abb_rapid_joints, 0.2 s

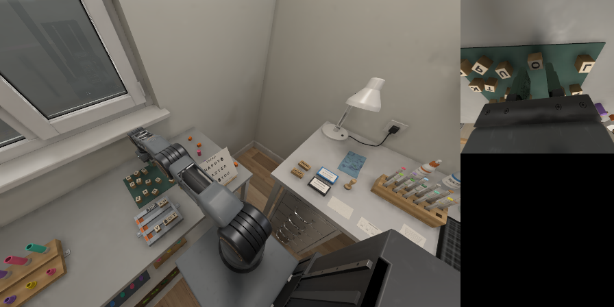R joints -4 76 36 0 69 -4, 697 50 49, 0 0 -100, 14 -99 0, 30. Torso joints 477. Base. Camera -3 113 742, 48 -45 -75, -69 -73 0
MoveAbsJ [-4.4,75.6,35.5,0.2,68.9,-3.7], vmax, fine, tool0;
g_MoveTo 30.1;
Set_torso [476.7];
Set_base [0.0,0.0,0.0];

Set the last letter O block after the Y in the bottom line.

MoveAbsJ [-4.5,76.0,35.2,0.2,68.8,-3.6], vmax, fine, tool0;
Set_base [0.1,0.0,0.0];
